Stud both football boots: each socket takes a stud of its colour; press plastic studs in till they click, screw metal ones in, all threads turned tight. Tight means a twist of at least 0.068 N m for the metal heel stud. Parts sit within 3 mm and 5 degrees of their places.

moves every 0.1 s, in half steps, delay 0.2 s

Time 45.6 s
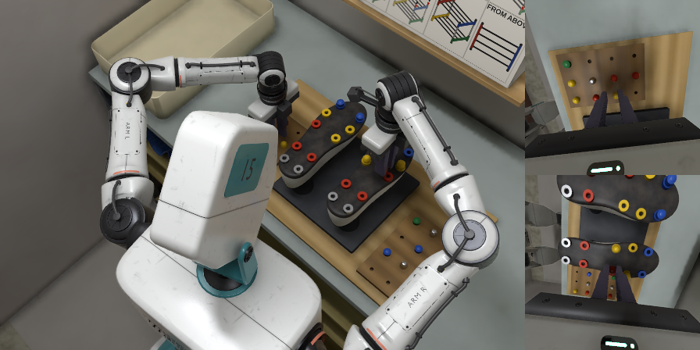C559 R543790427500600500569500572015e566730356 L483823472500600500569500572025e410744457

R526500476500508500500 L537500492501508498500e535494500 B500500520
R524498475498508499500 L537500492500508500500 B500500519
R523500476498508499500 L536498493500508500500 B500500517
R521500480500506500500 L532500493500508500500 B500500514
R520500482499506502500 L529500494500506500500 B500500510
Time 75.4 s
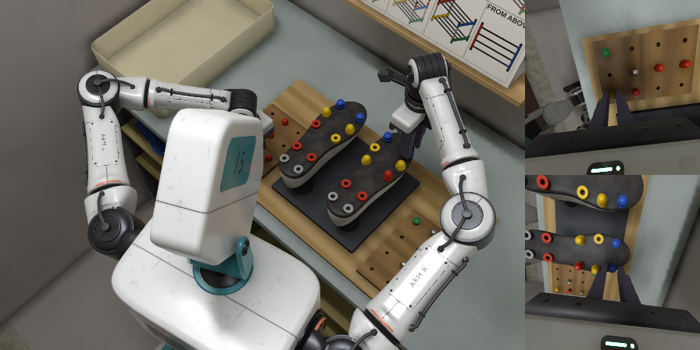C559 R559791439500600500571500570025e566734365 L467828452500600500571500570016e394745451

R496470451 L500446500
R494482427 L501434498
R493492413 L501424498
R491500404e546494418 L503420499
R490502399 L509418501e511460490
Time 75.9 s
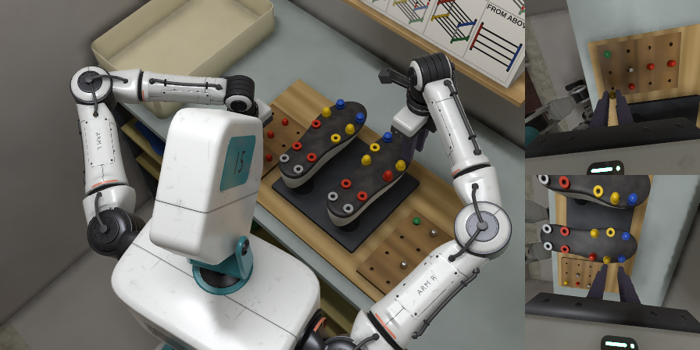C559 R558783427500600501571499570025e575730352 L467814452500600500571500570016e393738450

R490500394 L521418500
R490500394 L533420499
R490502394 L547432499
R491502397 L563444500
R491512397e516516417 L574460499
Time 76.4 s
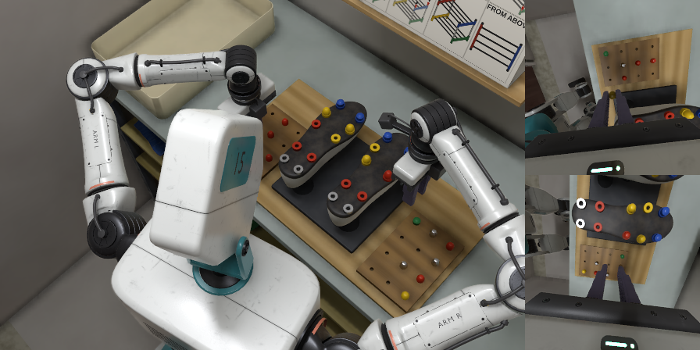C559 R555784399501600501571499570025e585731328 L473791452500600500571500570016e400729448

R491526400e513522415 L582476499
R491548412 L584488498
R493570429 L587496498e584492487
R495584449 L586502499e582496483
R498588468 L582502499e578502481
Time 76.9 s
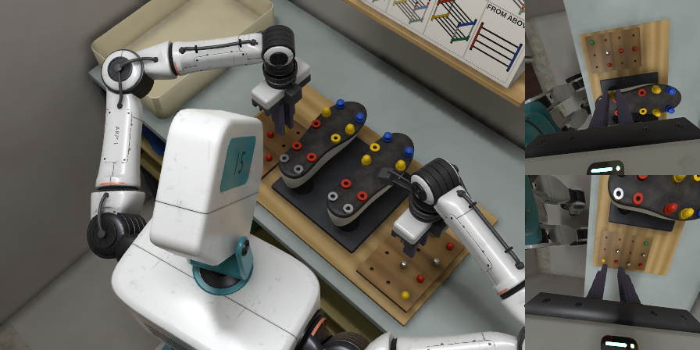C559 R553791374501600501571499570025e588739307 L494783452499600499571501570016e423725446

R498586483 L574502499e572506480
R498578492 L564506501e563508479
R499566497 L553512501
R500554500 L538518499
R500542500 L523522500
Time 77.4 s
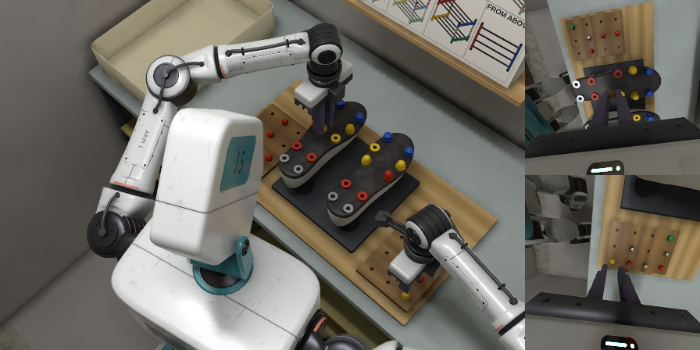C559 R552814367500600500571500570025e589748302 L514784451499600500571501570016e442726440

R500530500 L509522501
R500518500 L502516501
R499510502 L500510500
R500506500
L500502500
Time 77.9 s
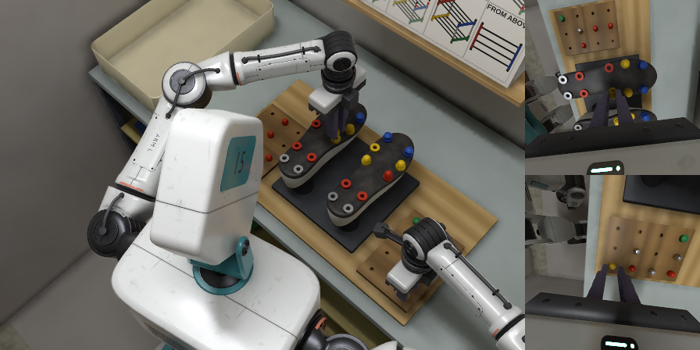C559 R552823367500600500571500570025e589750302 L518789451500600500571500570016e445729440

hold
hold
hold
R500502500 L500504500
R500506500 L499510502
R500512500 L499512502
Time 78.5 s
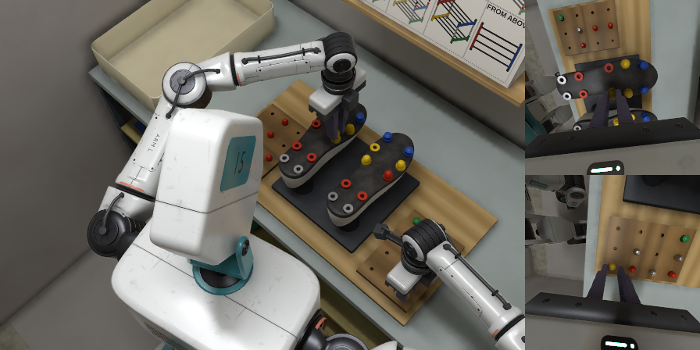C559 R552823367500600500571500570025e589751302 L518790451500600500571500570016e445729440

R500514500 L500512500
R500516500 L501510498
R499516502 L500510500
R500514500 L500512500
R500510500 L500514500
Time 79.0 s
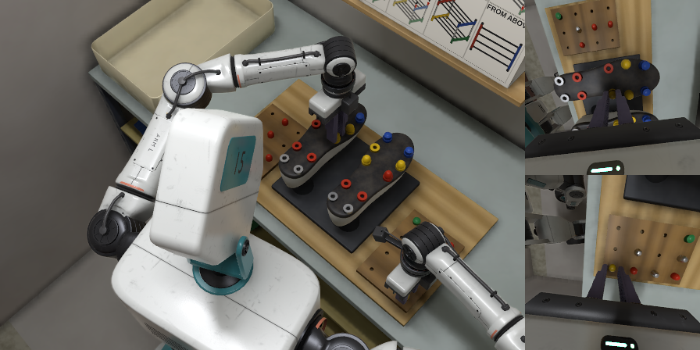C559 R552827367500600500571500570025e590752303 L518793451500600500571500570016e444731441

R502508501 L500518500
R501508503 L500524500
L500530500
R500504500 L500534500
L500536500
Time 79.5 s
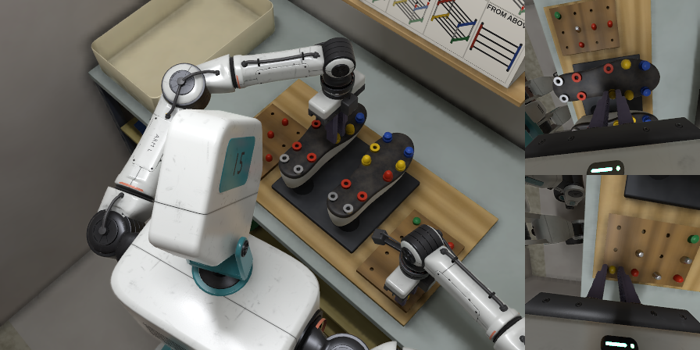C559 R552829367500600500571500570025e590752303 L518793451501600501571499570016e444731441

hold
R502502504 L500528500
L498522499
L500514500
L500508500e502496497
L500504500
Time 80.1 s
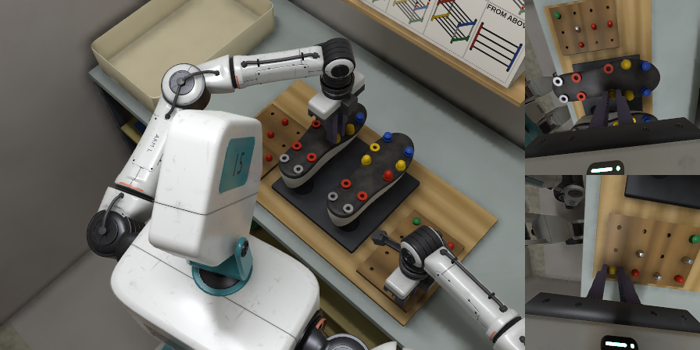C559 R552830367500600500571500570025e590753303 L518793451500600500571499570016e444731441

L500500500
L500498500
L500496500
L500494500
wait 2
R498500499500500500475 L500494500500500500510
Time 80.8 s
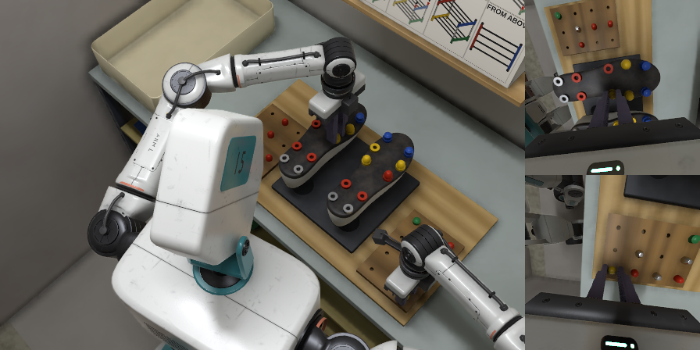C559 R552830367500600500571500570025e590753303 L518793451500600500571500570016e444731441

L500494500500500500509
hold
L498496499
hold
hold
R500496500 L500498500
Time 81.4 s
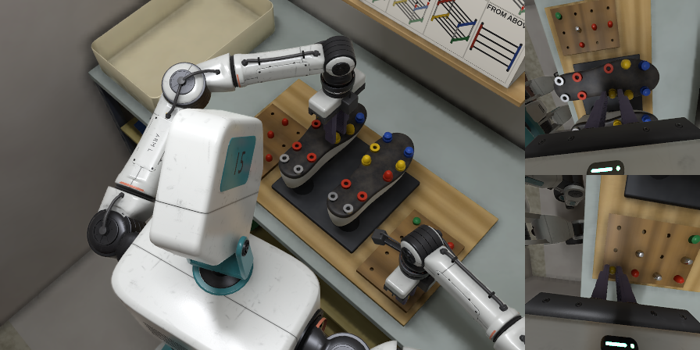C559 R552830367500600500571500570016e590753303 L518793451500600500571500570025e444730441

R500488500 L500492500
R500476500 L500484500
R500464500 L498474499
R500450500 L489468503
R500436500e498474496 L473466507
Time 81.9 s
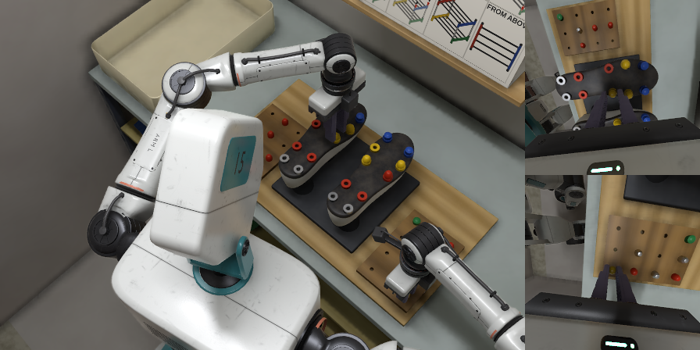C559 R552825367500600500571500570016e589751302 L518789451500600500571500570025e444729440

R502422501 L456474512
R501412503 L441486514
R497408510 L433498516e432492521
R495406520 L429500519e429492519
R494412538 L427502518e430498517
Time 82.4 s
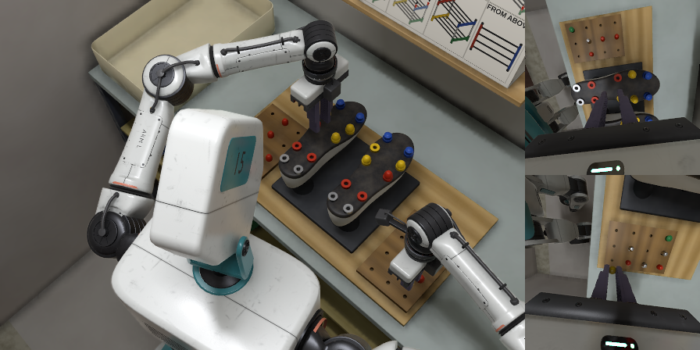C559 R552803368500600501571500570016e589744303 L506784454500600500571500570025e432726444

R492422558 L427508518e431504515
R489440575 L431520520
R487462590 L436530518
R485482598e479468587 L443544515
R485494600e476474585 L452556511
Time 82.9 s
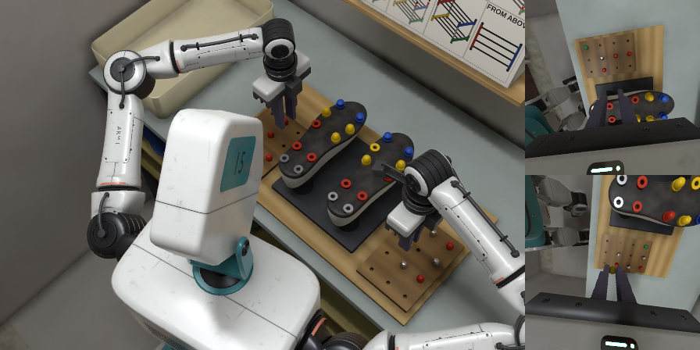C559 R549784385500600499571501570016e586733322 L487787459500600500571500570025e413728448

R485500600e471484585 L464564509
R485504600e467490585 L475568506
R487502601e463494583 L484572504
R486502603e457496581 L491568504
R485502600 L496564500
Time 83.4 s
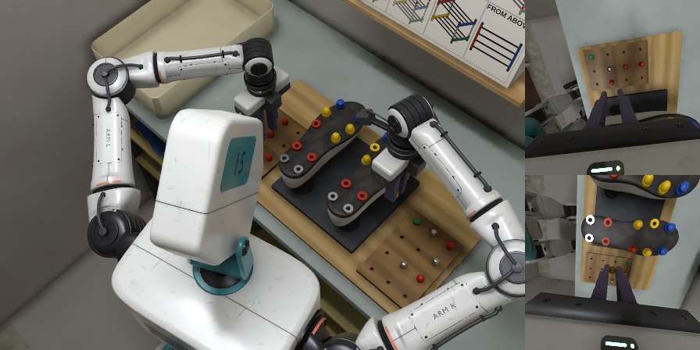C559 R545783412500600499571501570016e577728346 L478805462500600500571500570025e403735451

R488502595 L498556499
R489502586 L500548500
R491506576 L500540500
R493512563 L500530500e503506502
R497520549 L500520500
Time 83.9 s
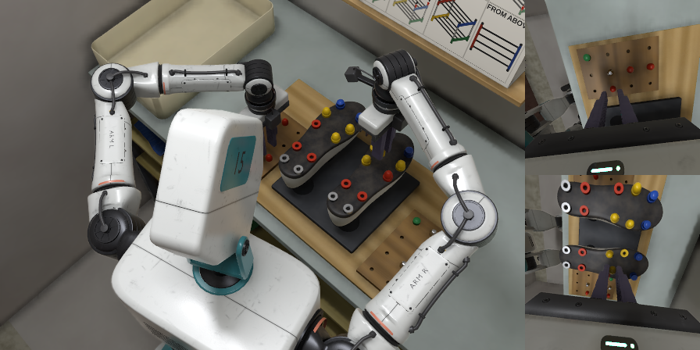C559 R541784436500600499571501570016e563729366 L477820462500600500571500570025e403742452

R500524532 L502512501
R501524514 L500510500
R501518503
R502510501
R500506500
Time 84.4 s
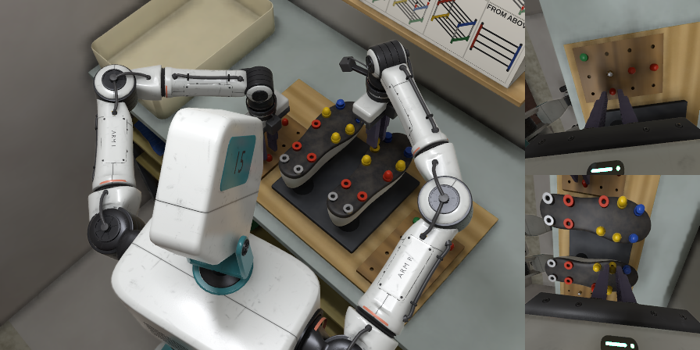C559 R540789444500600500571500570016e558732371 L477823462500600500571500570025e404743453

hold
hold
hold
R500504500 L500502500
R500510500 L500506500
R500512500 L500512500
